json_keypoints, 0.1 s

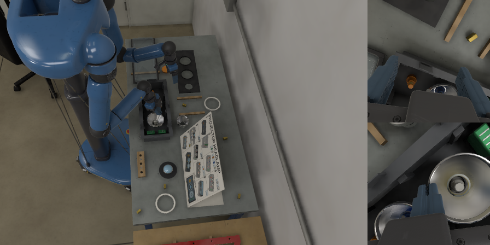R 309 -96 80, 32 -14 -94, -49 -87 -4, 3. L 409 95 171, 9 -4 -99, 26 -96 6, 86. Base. Camera 246 -1055 1587, 11 50 -86, 99 -13 6
{"right": {"points": [270.5, -79.5, 192.6, 314.5, -86.3, 80.6, 303.1, -106.5, 79.8]}, "left": {"points": [397.5, 100.0, 290.8, 422.5, 43.7, 174.9, 395.1, 146.3, 168.0]}, "base": [0.0, 0.0, 0.000]}

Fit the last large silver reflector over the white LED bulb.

{"right": {"points": [270.6, -79.4, 188.4, 313.9, -87.6, 76.3, 304.0, -105.2, 75.6]}, "left": {"points": [397.8, 100.2, 290.7, 422.7, 43.8, 174.8, 395.4, 146.5, 167.9]}, "base": [0.0, 0.1, 0.000]}
